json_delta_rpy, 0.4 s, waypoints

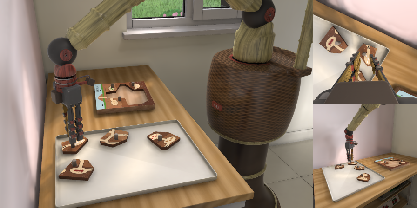R 820 -9 65, 0 0 -100, 21 -98 0, 31. Base. Camera 1025 872 594, -46 -77 -44, -86 51 1

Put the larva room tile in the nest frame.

{"arm": {"position": {"x": 5.9, "y": 4.9, "z": -2.8}, "rotation": {"roll": 0.0, "pitch": -0.3, "yaw": -2.0}}, "base": {"forward": 0.1, "left": 0.1, "turn_left": 0.0}}
